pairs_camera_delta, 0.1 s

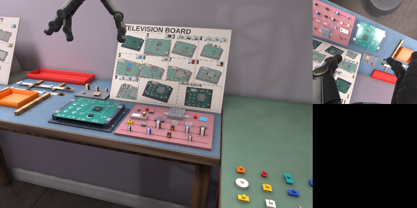R -187 -211 720, -4 91 42, -100 -1 -7, 131, tips 0 -79 176, 30 125 157, 0 76 178, -30 125 157. Camera 379, 2 -90 -43

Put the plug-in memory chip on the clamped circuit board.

position x=+14 y=+10 z=+3 rotation rx=+0.2 ry=-6.5 rz=-2.6 grip=-15 thumb thumb_x=+0 thumb_y=+7 thumb_z=+0 index index_x=+0 index_y=+0 index_z=+0 middle middle_x=+0 middle_y=-10 middle_z=+0 ring ring_x=+0 ring_y=+0 ring_z=+0
